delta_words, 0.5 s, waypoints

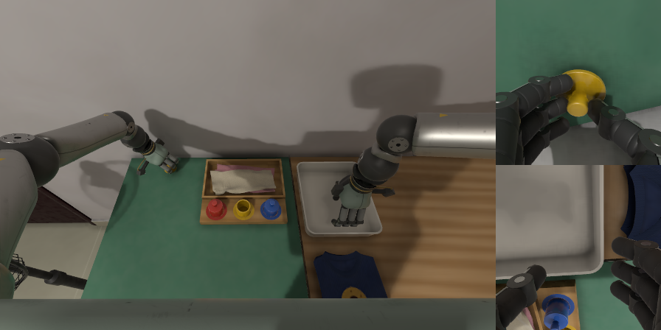R 275 625 282, -1 100 0, 1 0 -100, 59, tips 0 -39 145, 23 38 147, 0 38 146, -23 37 146. L -330 764 542, 17 96 20, -86 5 50, 15, tips 0 16 144, 23 -14 146, 0 -16 147, -23 -15 146. Base. Camera 799, 0 82 58, 100 0 0

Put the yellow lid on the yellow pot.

R right 0 open 1t500500500i500500500m500500500r500500500 L right 30 up 25 near 20 cw 3 close 15t500495498i500502500m500505498r500502500
